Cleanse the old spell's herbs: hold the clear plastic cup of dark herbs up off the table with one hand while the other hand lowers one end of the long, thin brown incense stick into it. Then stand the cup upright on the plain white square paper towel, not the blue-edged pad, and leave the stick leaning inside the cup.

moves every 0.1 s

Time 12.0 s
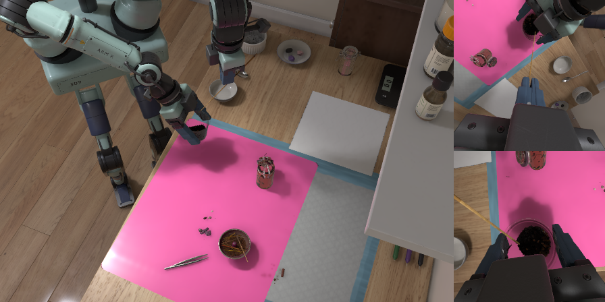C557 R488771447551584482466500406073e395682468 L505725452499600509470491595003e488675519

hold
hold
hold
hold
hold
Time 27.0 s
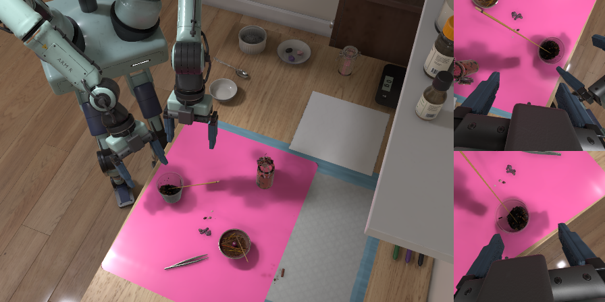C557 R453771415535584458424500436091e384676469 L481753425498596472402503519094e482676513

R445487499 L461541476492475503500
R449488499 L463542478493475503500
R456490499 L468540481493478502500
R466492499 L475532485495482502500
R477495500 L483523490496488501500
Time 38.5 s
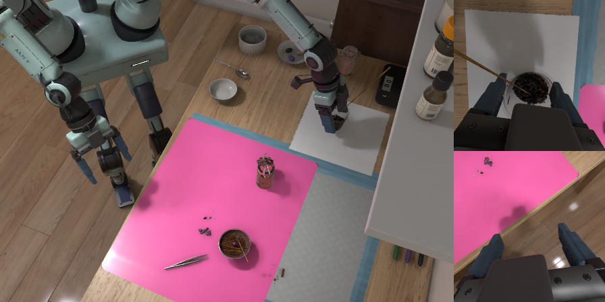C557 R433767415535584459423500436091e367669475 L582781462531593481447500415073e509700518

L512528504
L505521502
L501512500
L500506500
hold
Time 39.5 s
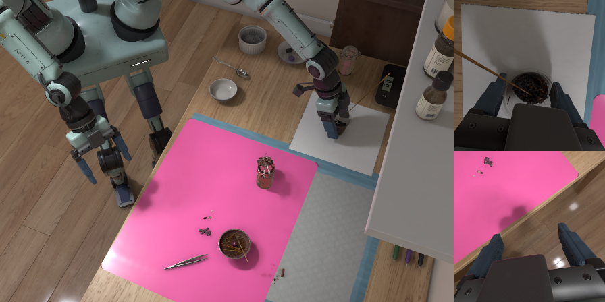C557 R432767415535584459423500436091e367669475 L585789463533593482450501414073e511705516

hold
hold
hold
hold
hold
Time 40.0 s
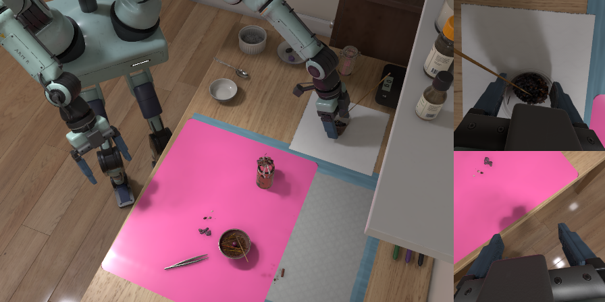C557 R432767415535584459423500436091e367669475 L585789463533593482450501414073e511705516

hold
hold
hold
hold
hold
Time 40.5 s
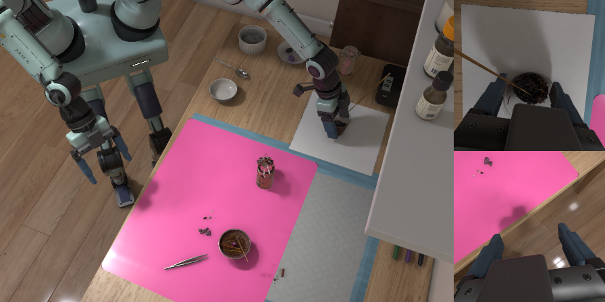C557 R432767415535584459423500436091e367669475 L585789463533593482450501414073e511705516

hold
hold
hold
hold
hold
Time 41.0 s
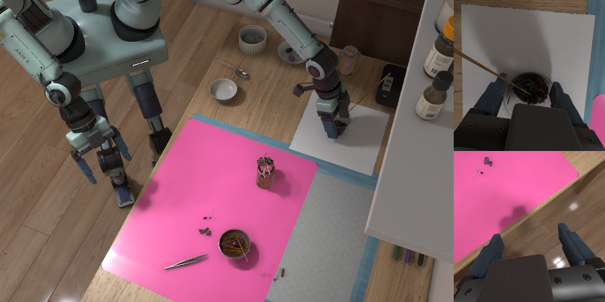C557 R432767415535584459423500436091e367669475 L585789463533593482450501414073e511705516

hold
hold
hold
hold
hold
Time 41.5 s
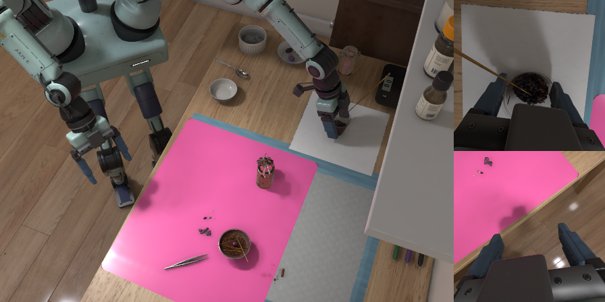C557 R432767415535584459423500436091e367669475 L585789463533593482450501414073e511705516

hold
hold
hold
hold
hold
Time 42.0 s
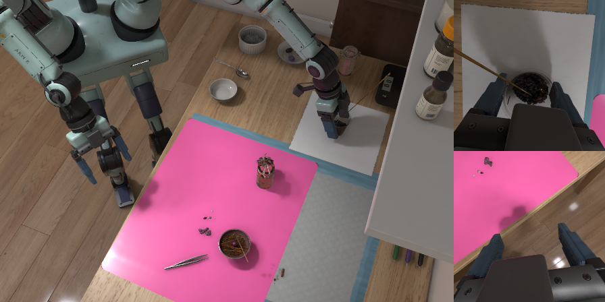C557 R432767415535584459423500436091e367669475 L585789463533593482450501414073e511705516

hold
hold
hold
hold
hold
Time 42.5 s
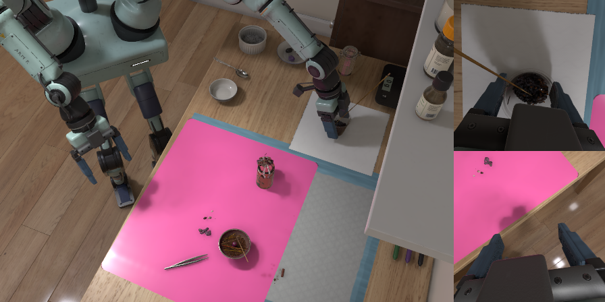C557 R432767415535584459423500436091e367669475 L585789463533593482450501414073e511705516

hold
hold
hold
hold
hold
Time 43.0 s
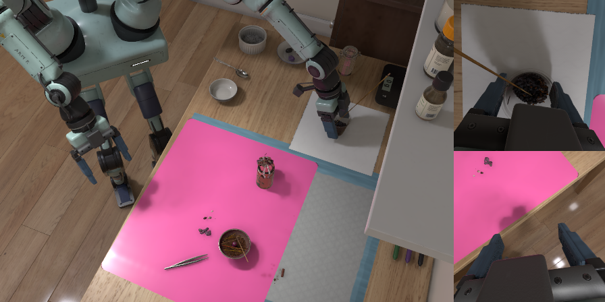C557 R432767415535584459423500436091e367669475 L585789463533593482450501414073e511705516

hold
hold
hold
hold
hold
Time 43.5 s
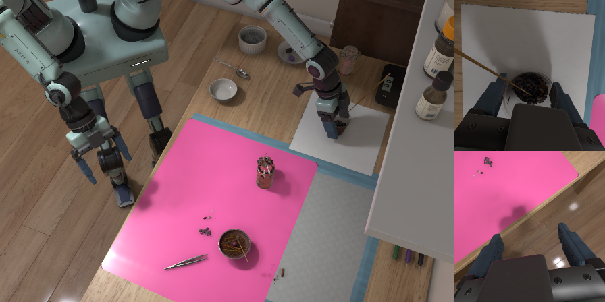C557 R432767415535584459423500436091e367669475 L585789463533593482450501414073e511705516

hold
hold
hold
L500501500499500501521
hold
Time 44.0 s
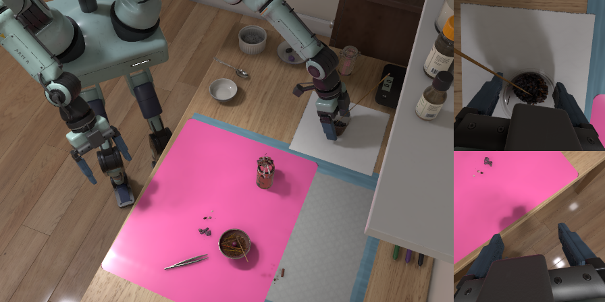C557 R432767415535584459423500436091e367669475 L585789463532593481449500414094e511705516

hold
L501499500500500500500
L500498500
L498492502
L495484503
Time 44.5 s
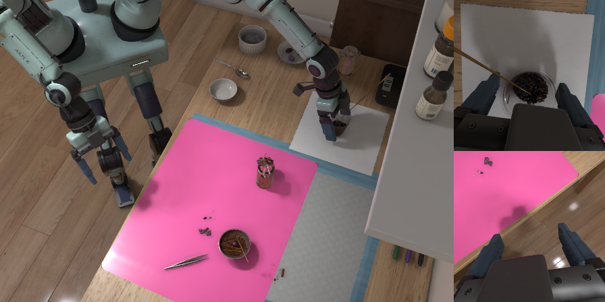C557 R433767415535584459423500436091e367669475 L584788463532593481449500414094e512705516

L490471506
L486459508
L482449510
L480443511
L480443512
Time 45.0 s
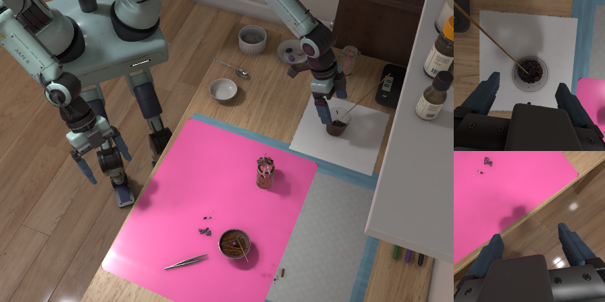C557 R433767415535584459423500436091e367669475 L579771466532593481449500414094e506692521

L481446511
L484456510
L488467507
L493481504
hold
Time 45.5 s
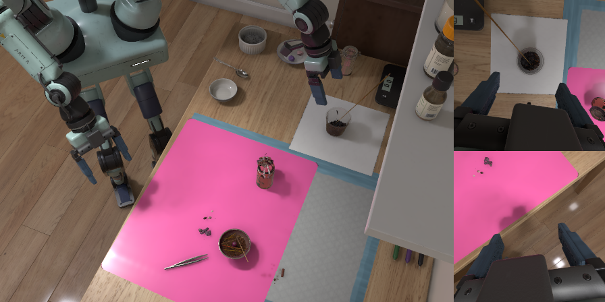C557 R432767415535584459423500436091e367669475 L573757469532593481449500414094e500681527

hold
L500499500
L500499500
hold
hold
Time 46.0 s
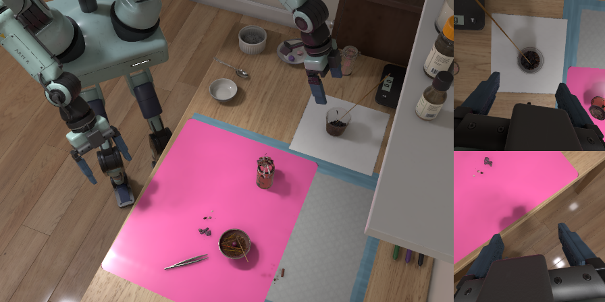C557 R433767415535584459423500436091e367669475 L573756469532593481449500414094e500680528

hold
hold
hold
hold
hold
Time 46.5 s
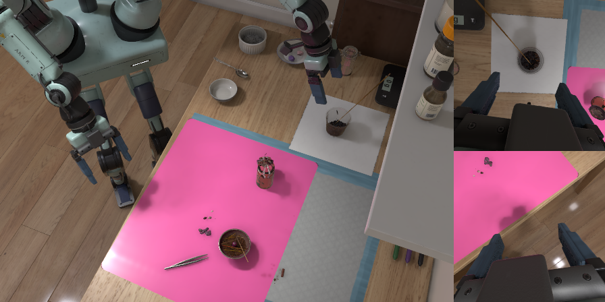C557 R433767415535584459423500436091e367669475 L573756469532593481449500414094e500680528

hold
hold
hold
hold
hold
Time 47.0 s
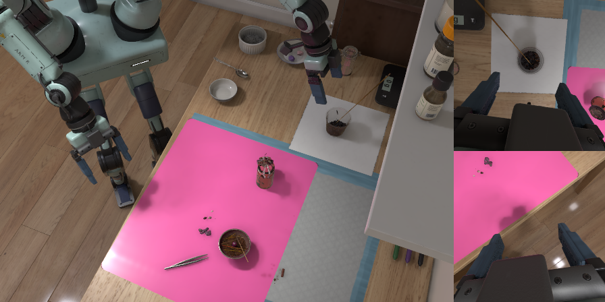C557 R433767415535584459423500436091e367669475 L573756469532593481449500414094e500680528

hold
hold
hold
hold
hold
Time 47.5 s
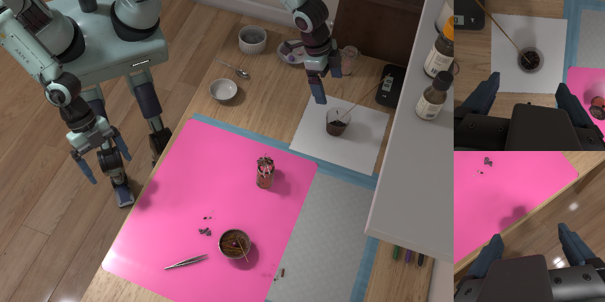C557 R433767415535584459423500436091e367669475 L573756469532593481449500414094e500680528

hold
hold
hold
hold
hold
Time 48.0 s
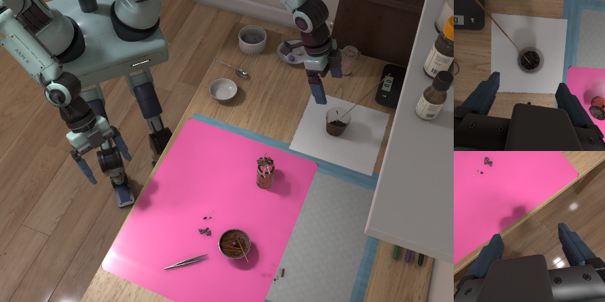C557 R433767415535584459423500436091e367669475 L573756469532593481449500414094e500680528

done
